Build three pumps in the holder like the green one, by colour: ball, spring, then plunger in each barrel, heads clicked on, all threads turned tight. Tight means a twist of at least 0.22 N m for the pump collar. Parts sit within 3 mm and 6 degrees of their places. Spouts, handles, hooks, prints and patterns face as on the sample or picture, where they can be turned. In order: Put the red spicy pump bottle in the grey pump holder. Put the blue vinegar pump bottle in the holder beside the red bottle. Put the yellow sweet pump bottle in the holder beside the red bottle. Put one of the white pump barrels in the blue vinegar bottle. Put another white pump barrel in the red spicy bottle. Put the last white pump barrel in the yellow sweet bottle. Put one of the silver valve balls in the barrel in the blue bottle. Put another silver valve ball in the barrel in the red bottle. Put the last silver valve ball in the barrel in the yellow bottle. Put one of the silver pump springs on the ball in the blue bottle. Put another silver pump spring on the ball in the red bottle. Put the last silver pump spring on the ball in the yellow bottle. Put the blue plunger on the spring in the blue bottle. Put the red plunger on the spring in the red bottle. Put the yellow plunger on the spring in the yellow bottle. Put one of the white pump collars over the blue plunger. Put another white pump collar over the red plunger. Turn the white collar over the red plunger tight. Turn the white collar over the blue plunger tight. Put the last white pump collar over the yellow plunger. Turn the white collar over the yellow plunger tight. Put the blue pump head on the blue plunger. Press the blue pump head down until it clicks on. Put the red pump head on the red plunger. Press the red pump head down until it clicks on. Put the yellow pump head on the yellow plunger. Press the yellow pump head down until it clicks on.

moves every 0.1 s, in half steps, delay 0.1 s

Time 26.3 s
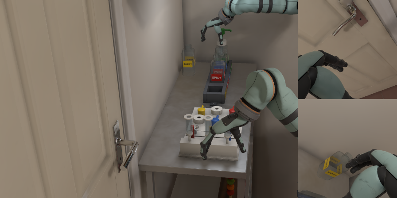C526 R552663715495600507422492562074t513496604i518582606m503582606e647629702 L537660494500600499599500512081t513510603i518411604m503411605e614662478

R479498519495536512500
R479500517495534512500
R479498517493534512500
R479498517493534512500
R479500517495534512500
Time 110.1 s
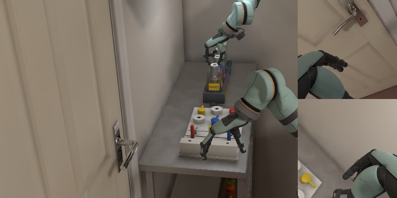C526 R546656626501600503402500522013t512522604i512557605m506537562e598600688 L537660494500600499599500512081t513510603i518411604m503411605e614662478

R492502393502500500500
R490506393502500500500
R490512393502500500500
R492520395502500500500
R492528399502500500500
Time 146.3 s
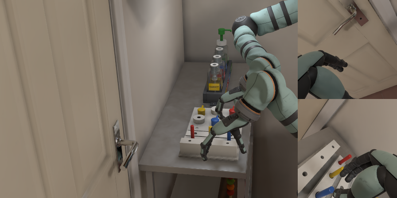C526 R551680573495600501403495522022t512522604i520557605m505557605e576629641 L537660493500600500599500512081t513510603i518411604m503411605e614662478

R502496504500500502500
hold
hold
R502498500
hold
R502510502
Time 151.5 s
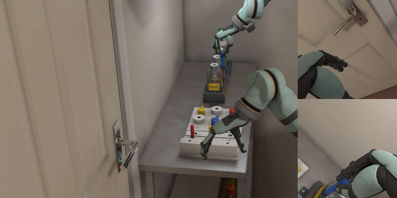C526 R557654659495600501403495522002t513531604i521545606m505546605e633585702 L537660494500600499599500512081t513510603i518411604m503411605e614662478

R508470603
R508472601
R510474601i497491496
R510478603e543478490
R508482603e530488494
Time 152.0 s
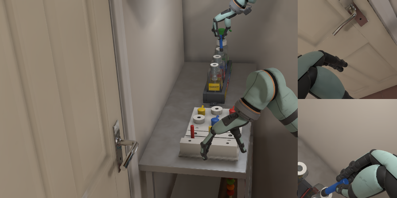C526 R559647690495600501403495522002t513531604i521544606m505546605e650573699 L537660494500600499599500512081t513510603i518411604m503411605e614662478

R508490601e514490495
R509502595
R506516568
R506526538
R505516516
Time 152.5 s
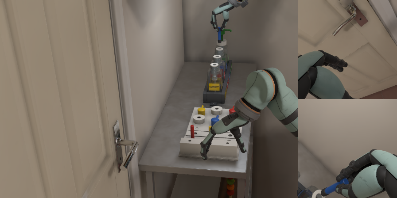C526 R561650709495600501403495522002t513531604i521544606m505546605e651573698 L537660494500600499599500512081t513510603i518411604m503411605e614662478

R502502502
hold
hold
hold
hold
R502496496
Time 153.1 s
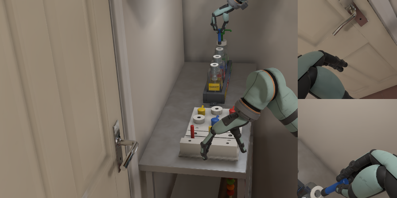C526 R561651710495600501403495522002t513531604i521544606m505546605e650573699 L537660494500600499599500512081t513510603i518411604m503411605e614662478

hold
hold
R502510494502500504500
R504522492504500508500
R504522492
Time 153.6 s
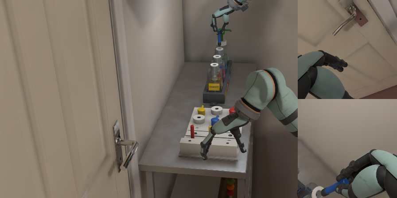C526 R561654709492600502403492522002t513531604i521544606m505546605e650573699 L537660494500600499599500512081t513510603i518411604m503411605e614662478

R502518494
R502518498
R504520500
R502522500 L502498498
R502520500
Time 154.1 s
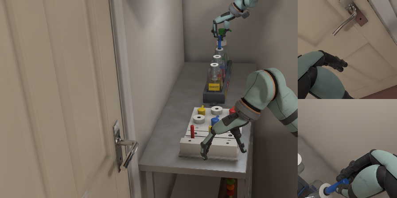C526 R561659708491600503403491522002t513531604i521544605m505546605e648576700 L537660493500600499599500512081t513510603i518411604m503411605e614662478

R502512500
hold
hold
Rt501507498i498496498m500497498
Rt500499500i500499500m500499500
Ri500501500m500501500
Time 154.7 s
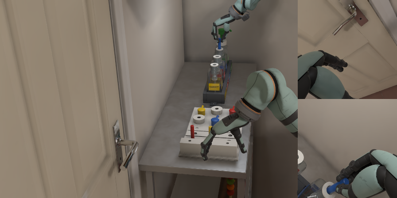C526 R561661708491600503403491522004t512530604i521545606m505547605e647576700 L537660493500600499599500512081t513510603i518411604m503411605e614662478

Rt500499500i500501500m500502500
Rt500498500i500502500m500503500
Rt500498500i500503500m500503500
Rt500493500i500511499m500508500
Rt500495500i499510499m500506500
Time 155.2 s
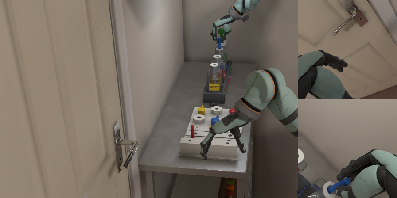C526 R561662709491600503403491522013t512526604i521550605m505552605e647577700 L537660494500600499599500512081t513510603i518411604m503411605e614662478

Rt500497500i499506500
hold
hold
hold
R502476496t500499500i500501500m500501500
R499456486
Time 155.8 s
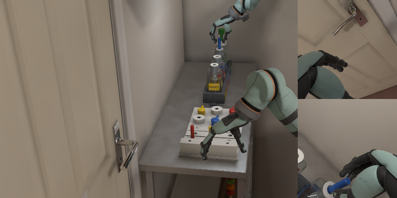C526 R561660708491600503403491522021t512523604i520556605m505556605e648576700 L537660494500600499599500512081t513510603i518411604m503411605e614662478

R490462457
R482480425
R473494406
R470502398
R472508396
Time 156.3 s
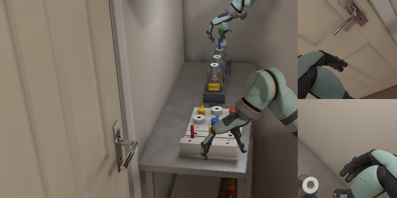C526 R555656689491600503403491522022t512522604i520557605m505557605e644578701 L537660493500600499599500512081t513510603i518411604m503411605e614662478

R472510396498500498500
R472512396
R474516396
R472516396
R472516396e413552481
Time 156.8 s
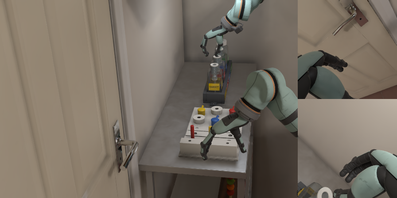C526 R546660660493600502403492523022t512522604i520557605m505557605e624592701 L537660494500600499599500512081t513510603i518411604m503411605e614662478

R472518396e408550467
R472518398500500498500
R472518398
R474522398
R474520398
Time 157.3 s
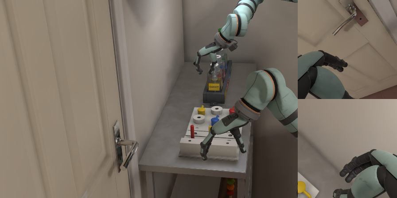C526 R538666632494600502403493523022t512522604i520557605m505557605e599606689 L537660493500600499599500512081t513510603i518411604m503411605e614662478

R474520400498498500500
R474520400
R474522400e439532414
R472522400500500500500
R472522400
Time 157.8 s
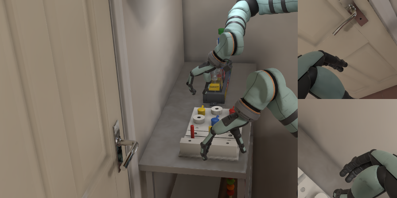C526 R528674601495600502403495522022t512522604i520557605m505557605e581616666 L537660493500600499599500512081t513510603i518411604m503411605e614662478

R474524400
R475522406
R480518425
R485514447
R493506474
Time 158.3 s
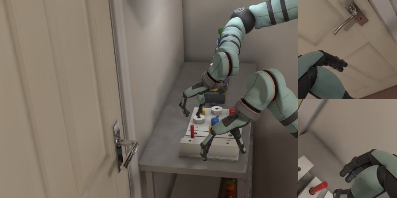C526 R522680579495600502403495522022t512522604i520557605m505557605e574623644 L537660493500600499599500512081t513510603i518411604m503411605e614662478

R500500496498500500500
hold
hold
hold
hold
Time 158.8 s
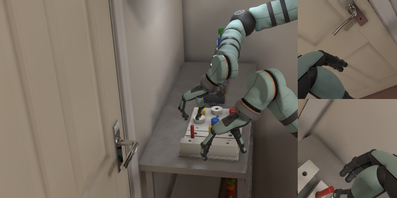C526 R522680579495600501403495522022t512522604i520557605m505557605e574624643 L537660493500600499599500512081t513510603i518411604m503411605e614662478

hold
R500498504
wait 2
R504496502
hold
R502508502e498500498
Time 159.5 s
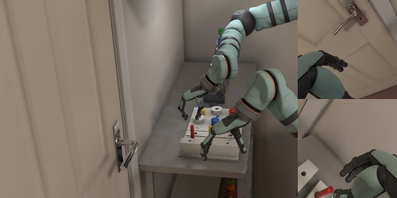C526 R522680580495600501403495522022t512522604i520557605m505557605e574624643 L537660493500600499599500512081t513510603i518411604m503411605e614662478

R502532502e502512494
R504542500e506522492
R504538500e506520492
R504526502
R502508502
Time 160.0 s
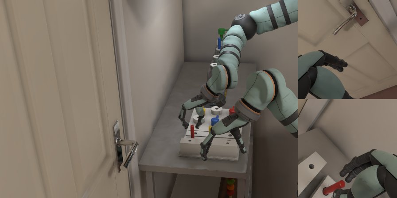C526 R522690580495600501403495522022t512522604i520557605m505557605e575628642 L537660493500600499599500512081t513510603i518411604m503411605e614662478

R502500502
hold
Rt500505500i500494500m500495500
hold
Rt500505500i499494500m500495500
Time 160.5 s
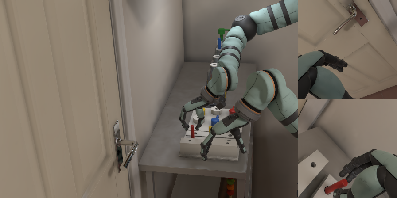C526 R522690580495600501403495522014t512526604i520552606m505552605e575628642 L537660493500600499599500512081t513510603i518411604m503411605e614662478

Rt500504500i499494500m500495500
Rt500504500i500494500m500495500
Rt500504500i500494500m500495500
Rt501500500i500499499m500495500
Rm500495500
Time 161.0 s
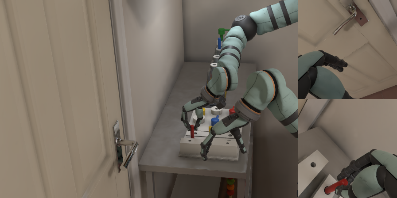C526 R522690580495600501403495522006t512528605i520547606m505546606e575628642 L537660493500600499599500512081t513510603i518411604m503411605e614662478

Rt501505499i499496499m500499499
Rt501511497i499493498m500499498
Rt501514496i499492498m500498498
Rt501512496m500497498
hold
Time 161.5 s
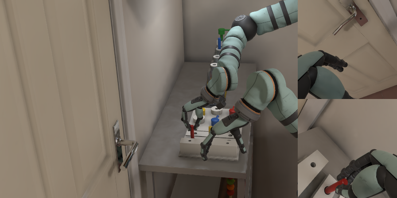C526 R522690580495600501403495522003t512530604i521546606m505545605e575628642 L537660493500600499599500512081t513510603i518411604m503411605e614662478

Ri497492497m500496498
hold
Rt502511496i497491497
hold
R502484500t502512496
R502462500
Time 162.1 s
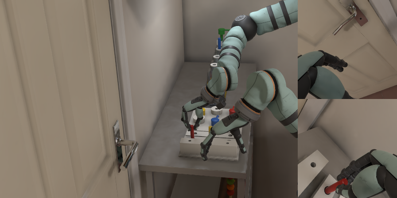C526 R522689580495600501403495522003t512530604i520546606m505545605e575627642 L537660493500600499599500512081t513510603i518411604m503411605e614662478

R505442512t502513496
R512428531
R519428553t502514495i498490496m499495497
R524436575
R527446590i497490496e523458585
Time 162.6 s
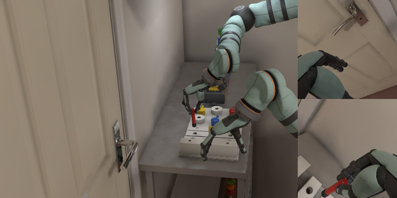C526 R525673588495600501403495522003t512530604i521546606m505545604e576618655 L537660493500600500599500512081t513510603i518411604m503411605e614662478

R531454594t503514495m500495498e533458588
R531460596e543462589
R531464596
R533466598
R533468598
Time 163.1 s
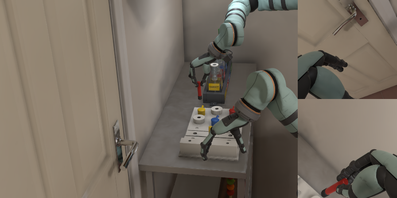C526 R533662614495600501403495522002t512530604i521546606m505545605e589608680 L537660493500600500599500512081t513510603i518411604m503411605e614662478

R532472600
R532474600
R533474598
R533476598
R533478598
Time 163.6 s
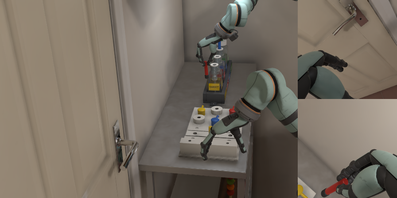C526 R541655642495600501403495522002t512530604i521546606m505545605e613596697 L537660494500600499599500512081t513510603i518411604m503411605e614662478

R533480598
R533480598
R533482598
R532484600
R533488598
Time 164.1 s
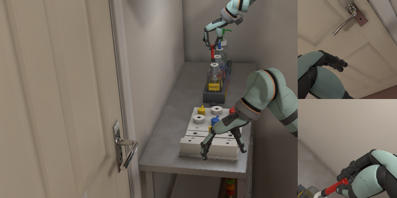C526 R550651670495600501403495522002t512530604i521546606m505545605e637582701 L537660494500600499599500512081t513510603i518411604m503411605e614662478

R527494586
R520502563
R514504539
R507502514
hold
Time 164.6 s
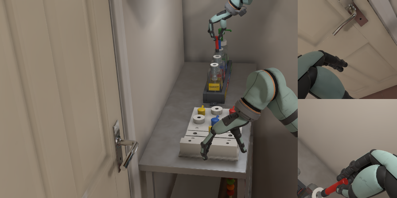C526 R556651688495600501403495522002t512530604i521546606m505545605e645576700 L537660494500600499599500512081t513510603i518411604m503411605e614662478

hold
hold
hold
R502496498
R502496496
R502496494
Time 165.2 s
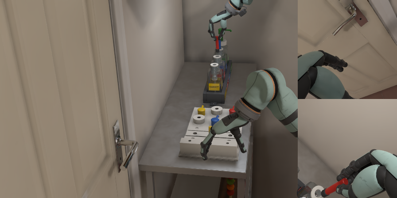C526 R556651687495600501403495522002t512530604i521546606m505545605e645576700 L537660494500600499599500512081t513510603i518411604m503411605e614662478

R502496496
hold
hold
R504510498500500508500
R504524496497500514500
R504522496
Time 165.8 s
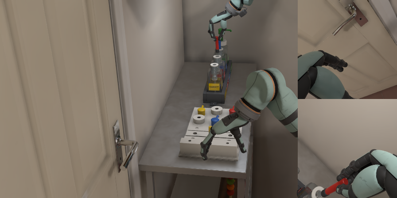C526 R556654687490600500403490522002t512530604i521546606m505545605e645576700 L537660494500600499599500512081t513510603i518411604m503411605e614662478

R504518498
R502518498
R502522498
R502522498
R502518500t504514495i497489495m500496498
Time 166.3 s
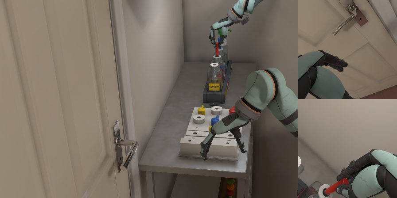C526 R556659687489599500403489522002t512531604i521546606m505545605e643579701 L537660493500600499599500512081t513510603i518411604m503411605e614662478

R502510500
hold
hold
hold
Rt503510497i498492497m500497499
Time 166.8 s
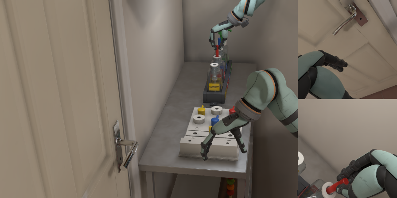C526 R556661687489599500403489522002t512531604i521546606m505545604e643579701 L537660493500600499599500512081t513510603i518411604m503411605e614662478

Rt501504499i499497499m500499500
Rt500499500i500501500m500501500
Rt500499500i500501500m500502500
R502502500t500498500i500502500m500502500
Rt500498500i499502500m500503500
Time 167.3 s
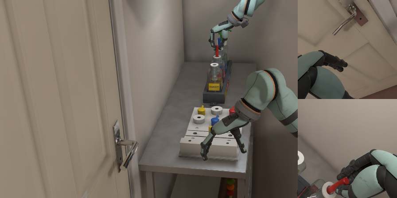C526 R556661687489599500403490522006t512529604i521548606m505547605e642580701 L537660493500600499599500512081t513510603i518411604m503411605e614662478

Rt500494500i499507499m500506500
Rt501494500i499508499m500507500
Rt501496500i500506500
Rt501499500m501503501
hold
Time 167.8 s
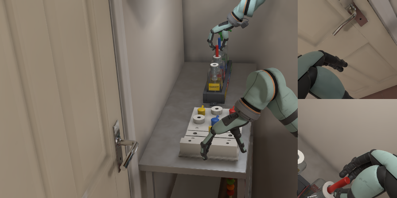C526 R556661687489599500403490522020t513523604i520556606m505555605e642580701 L537660494500600499599500512081t513510603i518411604m503411605e614662478

hold
R500476494t500499500m500502500
R499456486
R496464456m500501500
R490482421
R486496401
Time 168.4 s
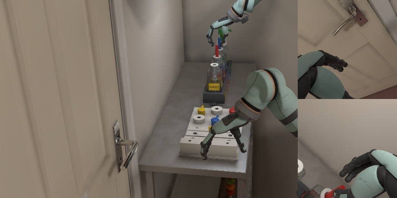C526 R554655678489599500403490522022t513522604i520556606m505557605e641580701 L537660494500600499599500512081t513510603i518411604m503411605e614662478

R482506395500500498500
R482512393e422554500
R484518393500500498500e408554489
R484518391
R486520393
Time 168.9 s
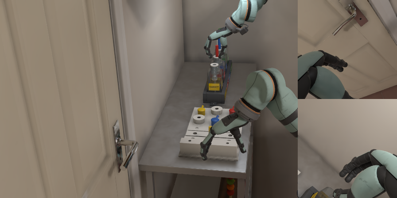C526 R549659651491600500403491523022t513522604i520556606m505557605e619594700 L537660494500600499599500512081t513510603i518411604m503411605e614662478

R486524393500500498500
R484522393
R484524395e408552433
R484524395500498498500
R486524395
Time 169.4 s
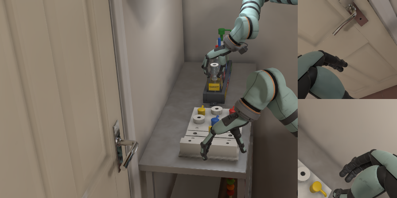C526 R544666621493600501403493523022t513522604i520556606m505557605e593610683 L537660493500600499599500512081t513510603i518411604m503411605e614662478

R486524395
R486526395500500500500
R486528397
R486528399500500498500
R485528403e469526402
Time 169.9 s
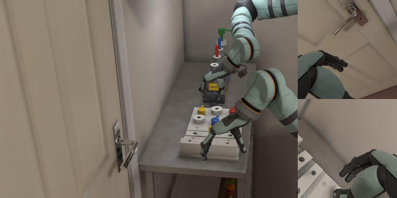C526 R540675592494600501403494522022t513522604i520556606m505557605e577622657 L537660493500600499599500512081t513510603i518411604m503411605e614662478

R488524421e480518421
R493518444
R498510472
hold
hold
